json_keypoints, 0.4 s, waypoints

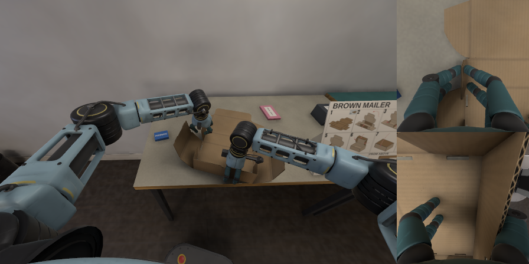R 450 -38 16, 2 0 -100, -100 1 -2, 79, tips 19 -48 131, 19 47 131, -19 47 131, -19 -47 131. L 615 124 59, 35 0 -94, -2 -100 0, 0, tips 19 8 131, 19 -7 130, -19 -29 131, -19 16 131. Base. Camera 128 21 553, 67 18 -72, 25 -97 0
{"right": {"points": [447.8, -38.3, 135.5, 499.5, -38.4, 16.5, 400.8, -37.4, 14.5], "thumb": [18.6, -48.1, 131.0], "index": [18.6, 46.9, 131.2], "middle": [-18.6, 47.3, 131.0], "ring": [-18.6, -46.6, 131.1]}, "left": {"points": [573.4, 124.6, 171.8, 614.9, 114.1, 59.2, 615.2, 134.1, 59.3], "thumb": [18.5, 7.7, 131.0], "index": [18.6, -6.9, 130.2], "middle": [-18.6, -29.5, 130.9], "ring": [-18.6, 15.5, 130.9]}, "base": [0.0, 0.0, 0.000]}

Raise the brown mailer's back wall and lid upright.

{"right": {"points": [451.0, -39.0, 129.6, 498.9, -39.8, 9.5, 402.6, -38.0, 9.7], "thumb": [18.6, -46.1, 131.0], "index": [18.6, 46.9, 130.2], "middle": [-18.6, 46.6, 131.1], "ring": [-18.6, -49.1, 131.4]}, "left": {"points": [562.1, 118.8, 179.4, 603.4, 108.3, 66.8, 603.7, 128.3, 66.8], "thumb": [18.5, -3.3, 126.1], "index": [18.6, 9.8, 121.2], "middle": [-18.6, -30.2, 130.9], "ring": [-18.6, 15.2, 131.0]}, "base": [0.0, 0.3, 0.000]}
